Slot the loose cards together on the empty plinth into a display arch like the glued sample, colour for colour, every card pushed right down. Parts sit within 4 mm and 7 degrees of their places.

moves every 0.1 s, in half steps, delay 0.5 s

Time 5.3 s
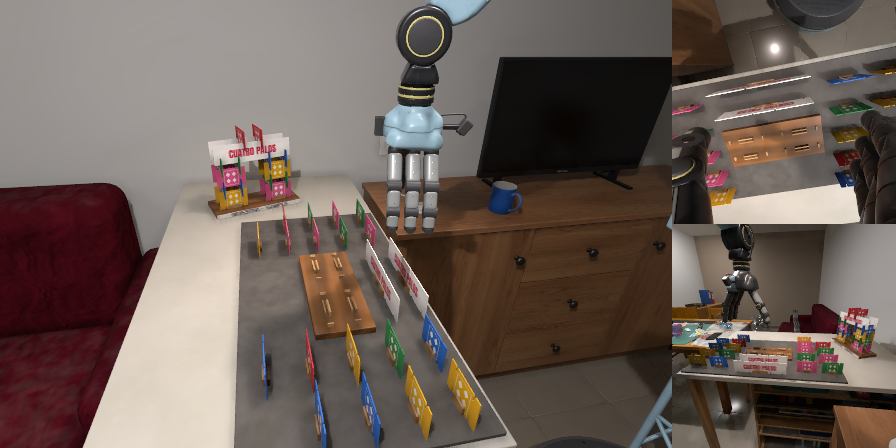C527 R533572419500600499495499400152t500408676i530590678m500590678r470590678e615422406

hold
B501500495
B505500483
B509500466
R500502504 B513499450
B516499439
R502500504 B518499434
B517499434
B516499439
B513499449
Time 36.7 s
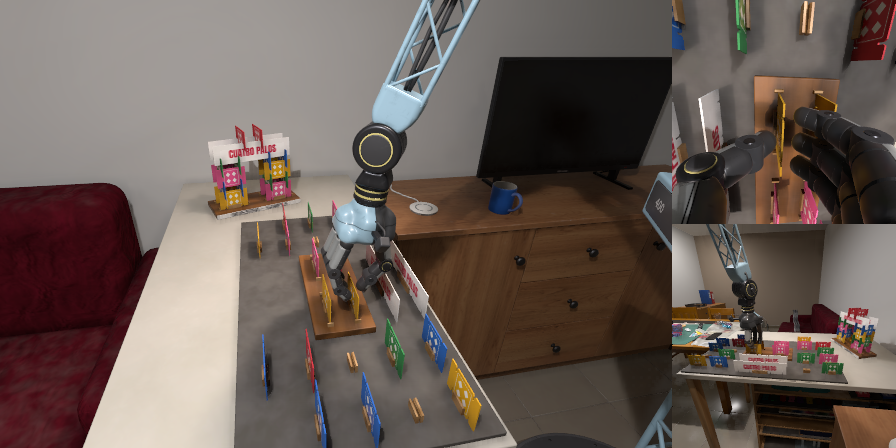C527 R510609408487599496403486481016t500479676i530518678m500519679r470519678e574437400

R507514369
R507514369
R509516374
R506520389
R503522418
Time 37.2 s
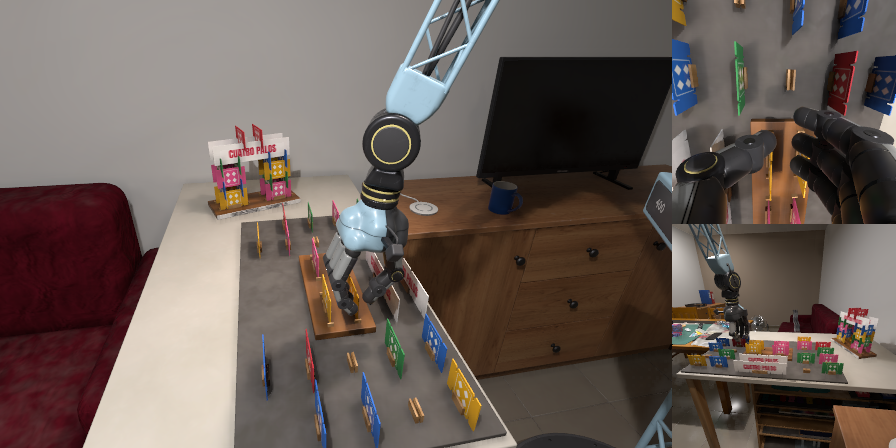C527 R512605382487599496403486481016t500479676i530518678m500519679r470519678e574434380

R502520447
R501512475500500500500
R502504492
hold
hold
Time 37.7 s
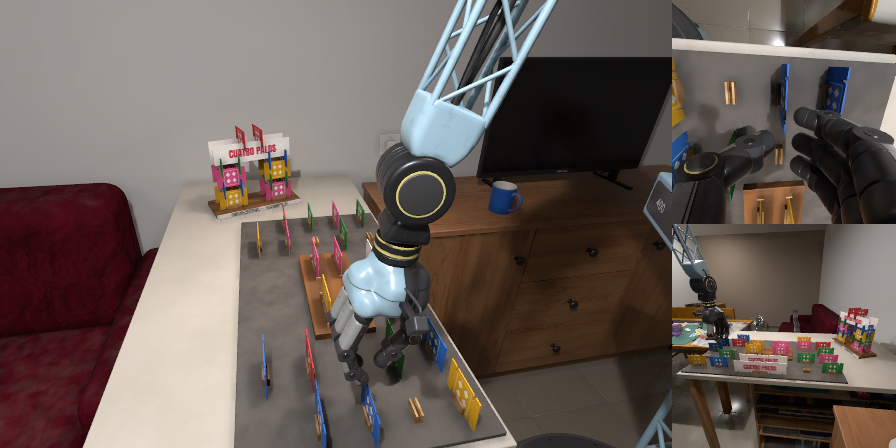C527 R514610351487599497403487481016t500479676i530518678m500519679r470519678e572437358

hold
R500518500t500503500i500497500m500495500r500496500
R501534503t500505500i500495500m500494500r500494500
R501540503m500494499
R499532502t500505500i500495500m500494499r500494499
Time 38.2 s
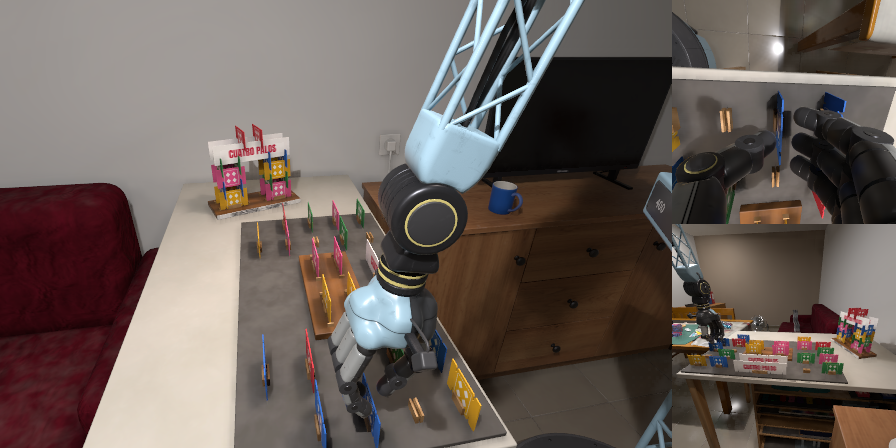C527 R514612346487599497403487481016t500479676i530518678m500519679r470519678e572438355

R500518500t500505500i500495500m500494500r500494500
R500510500t500505500i500495500r500495500
Rt500505500i500495500m500496500r500496500
R500496500t500502499i500499500m500498499r500499499
R500474500t500505497i500498499m500496498r500497498
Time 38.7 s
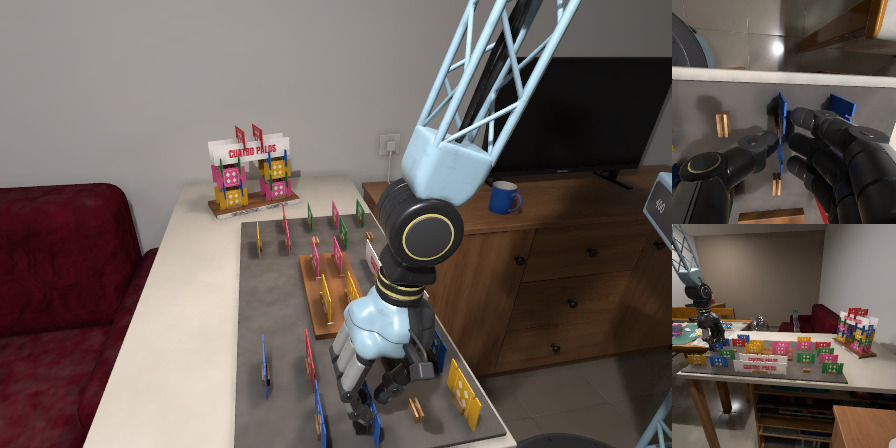C527 R514617347488599497403487481007t500483676i530515678m500514678r470514678e568441355

R501450503500498500500t500510495i500496497m500494497r500495497
R499430513500488500500i500495497
R497430528500472500500t500511495m500493497r500495498
R490448550500456500500e527468568
R489470568500446500500e512484577
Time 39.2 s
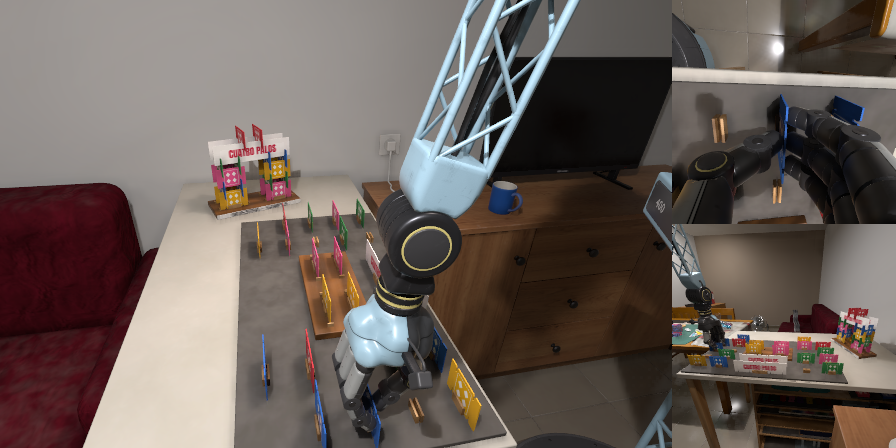C527 R514619346487599497403487481000t500487676i530510679m500509679r470509678e567442355

R488484577500440500500t500510496e501496583
R486486581498438499500e501500583
R487486583498438499500e501502580
R486486585500438500500e503506584
R487488583500438500500
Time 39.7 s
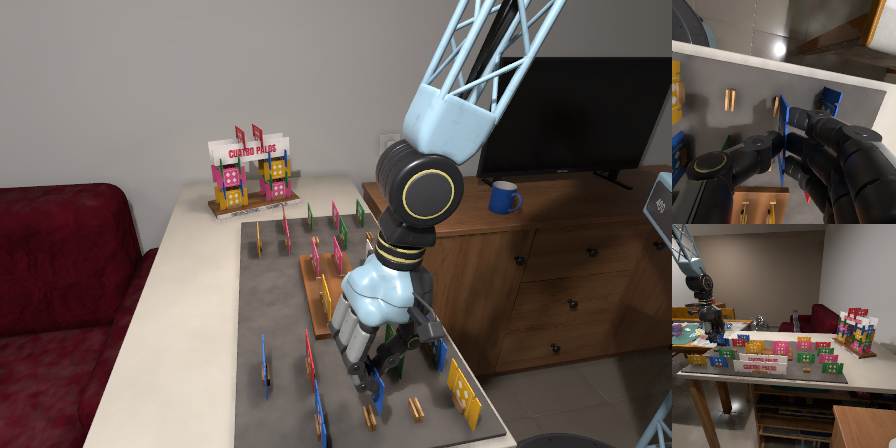C527 R513605354488599494409486460000t500488675i530509677m500508678r470508677e575433367

R487488588500436500500
R484488591500432500500
R484490591500428500500
R486494585501426498500
R489500568500434500500
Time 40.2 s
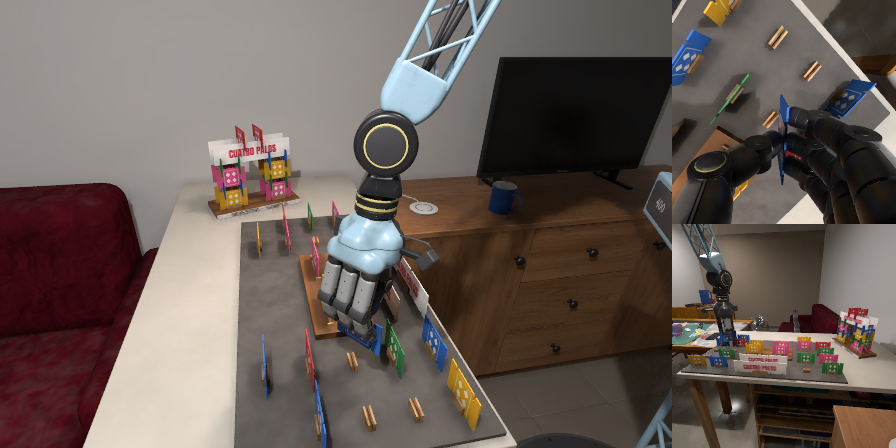C527 R509601374492599488443486419000t500488675i530509677m500508678r470508678e576434389

R491506546500452500500
R496508526500472500500
R497504510500488500500
hold
hold
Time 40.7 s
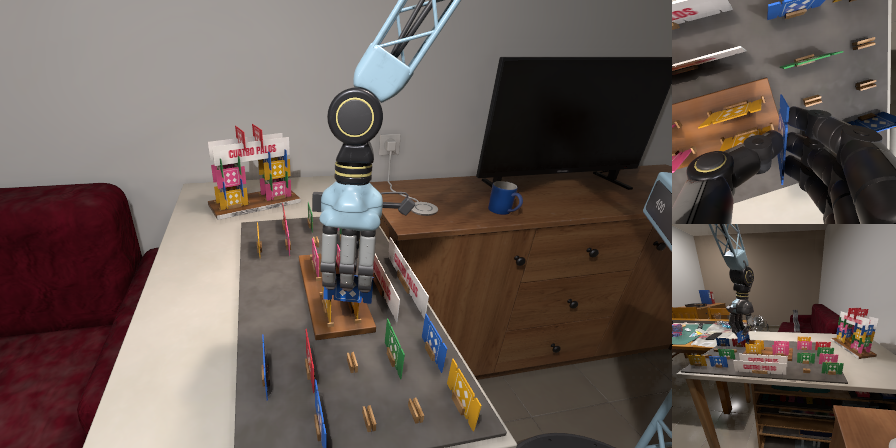C527 R506599396500599486501486401000t500488675i530509677m500508678r470508678e577439411

R501504498503500499500
R499508497503498499500
R498514496
R498518499
R500522500
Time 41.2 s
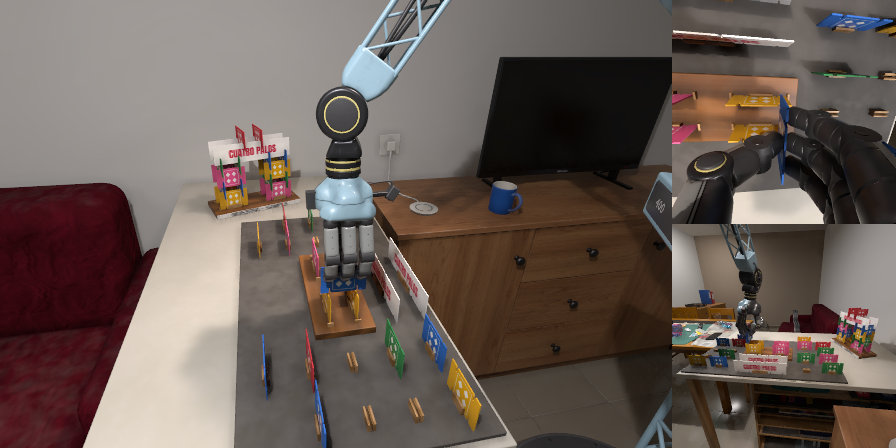C527 R505600400503599486519486403000t500488675i530509677m500508678r470508678e576441415

R500522500
R500522500
R500520500
hold
R500504500
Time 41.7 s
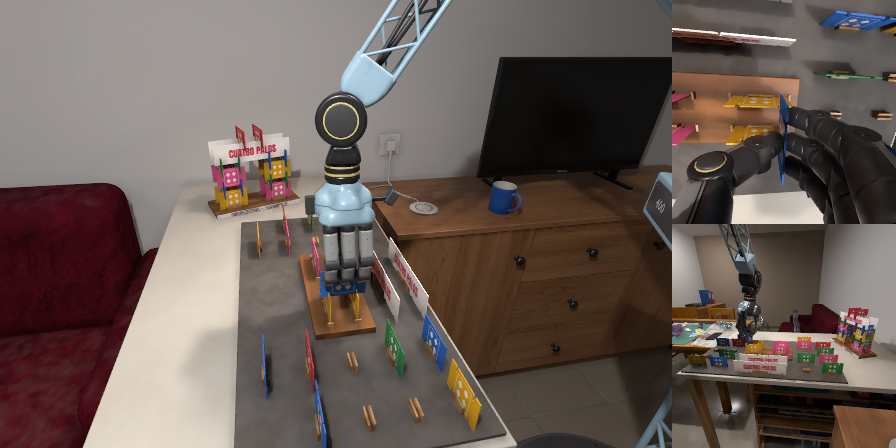C527 R504603400503599487520487403000t500488675i530509677m500508678r470508678e574443414

hold
hold
Rt500508497i500497499m500494498r500496499
Rt500503499i500499500m500498499r500499500
Rt500499500i500501500m500501500r500501500
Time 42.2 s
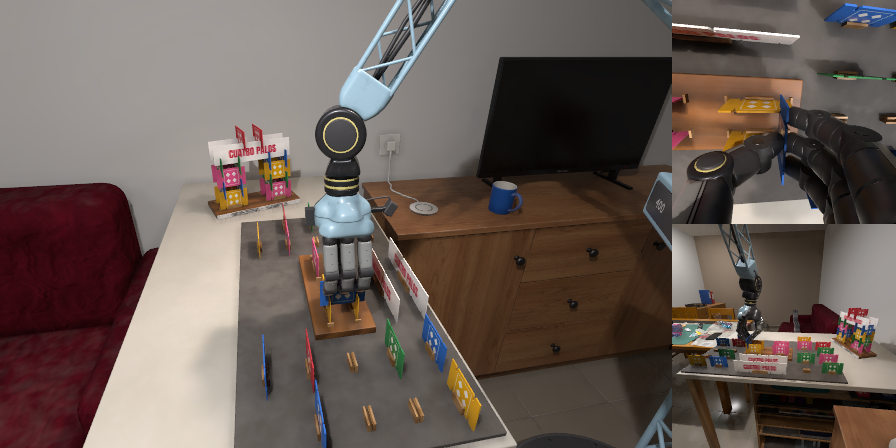C527 R504607400503599487520487403000t500488675i530509677m500508678r470508677e572446414

hold
Rt500499500i500501500m500501500r500501500
Rt500499500i500501500r500501500
Rt500497500i500503500m500503500r500503500
Rt500492500i500507500m500508500r500508500
Rt500493500
Rt500496500
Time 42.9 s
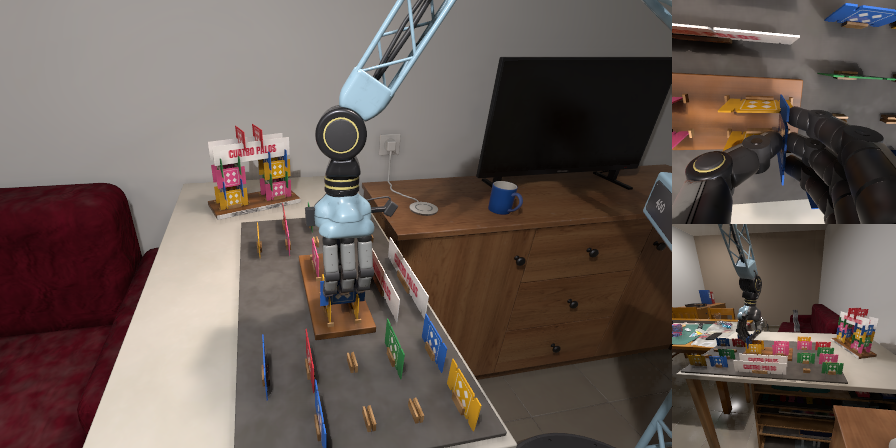C527 R504607400503599487520487403000t500486676i530511678m500510678r470510678e572446414

hold
Rr500501500
R500496500i500501500
R502472501
R501446498
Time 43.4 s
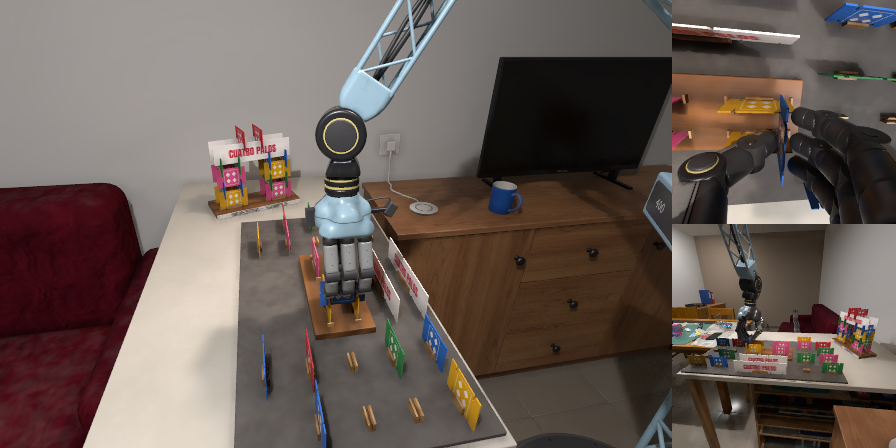C527 R504607400503599487520487403014t500480676i530517678m500517678r470517678e572446414

R498434485500508500500
R494444464500518500500
R489472433498540499500
R487496410500560500500e488482420
R486514400500570500500e475490406
R485520402500572500500e475494403
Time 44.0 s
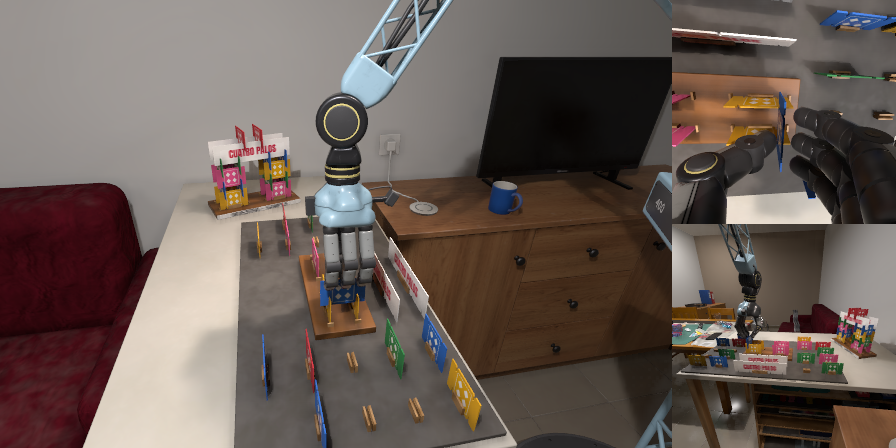C527 R504599399502599487518487402015t500480676i530518678m500518678r470518678e576440413

R486526412500570500500
R485526416499566502500
R487526417499562502500
R489526418500562500500
R489528421502560501500
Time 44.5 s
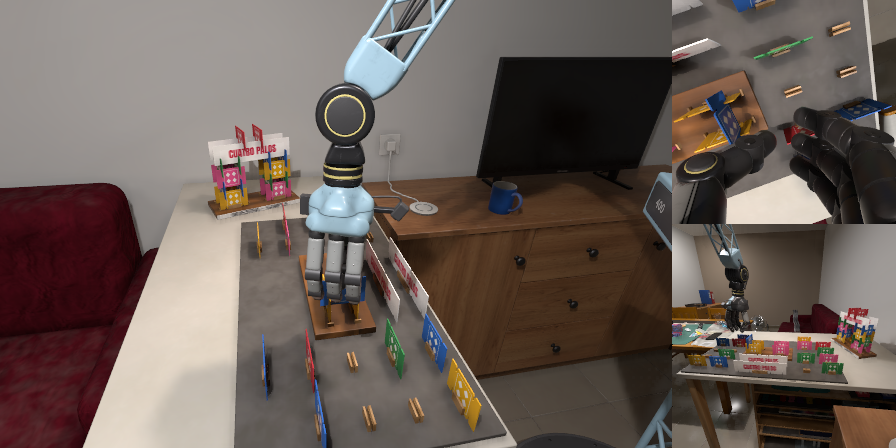C527 R501597378497599487469487406015t500480676i530518678m500518678r470518678e574436394

R488528423502562501500
R490528428502564501500
R489528437499562502500
R491526453499550502500
R494522471502536501500
